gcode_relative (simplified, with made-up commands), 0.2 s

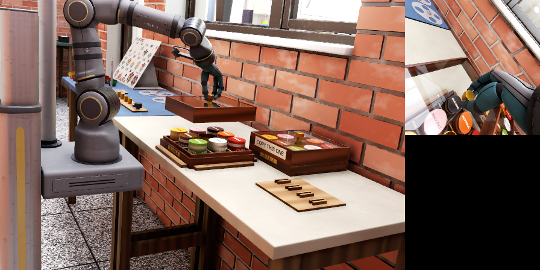R 383 -79 965, 1 0 -100, 95 31 1, 17, tips 13 24 104, 18 55 105, 4 52 105. Base. Camera -254 -1232 1175, 46 85 -25, 89 -45 9

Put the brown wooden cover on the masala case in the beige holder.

G91 G1 X-17.6 Y-33.3 Z-6.2 A-0.1 B0.0 C-0.8 S1.9
